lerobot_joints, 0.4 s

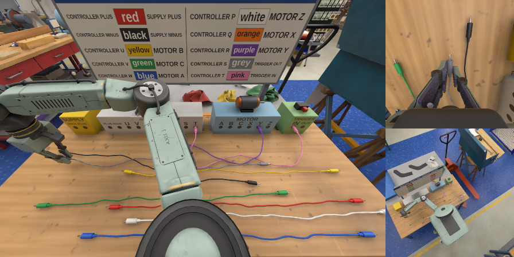R joints -14 105 -84 91 104 -94 23, 489 477 59, 1 3 -100, 99 -12 1, 12. Torso joints 587. Base. Head 0 46. Camera 236 1 477, 69 0 -72, 0 -100 0
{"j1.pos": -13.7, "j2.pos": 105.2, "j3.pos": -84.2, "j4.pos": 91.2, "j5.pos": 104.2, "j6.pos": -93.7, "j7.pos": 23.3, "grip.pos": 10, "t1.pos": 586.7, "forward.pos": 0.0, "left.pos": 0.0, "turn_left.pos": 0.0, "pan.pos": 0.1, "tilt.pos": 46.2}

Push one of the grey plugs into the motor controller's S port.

{"j1.pos": -2.6, "j2.pos": 109.9, "j3.pos": -78.3, "j4.pos": 98.8, "j5.pos": 110.4, "j6.pos": -96.7, "j7.pos": 37.3, "grip.pos": 0, "t1.pos": 586.6, "forward.pos": 0.0, "left.pos": 0.0, "turn_left.pos": 0.0, "pan.pos": 0.3, "tilt.pos": 46.2}
